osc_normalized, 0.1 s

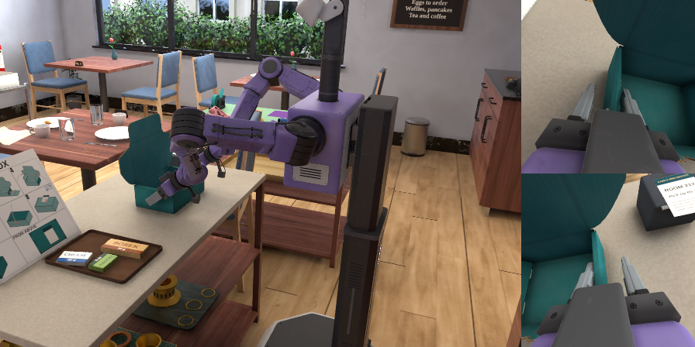R 609 -92 66, 78 1 -63, 1 -100 -1, 48. L 598 156 52, 77 -4 -63, 1 -100 7, 48. Base. Camera -261 1392 722, 33 -87 -36, -93 -37 3

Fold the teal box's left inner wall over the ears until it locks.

[-0.007, 0.002, -0.001, 0.000, 0.000, 0.000, -0.02, 0.000, 0.000, 0.000, 0.000, 0.000, 0.000, -0.02, 0.000, 0.000, 0.000]
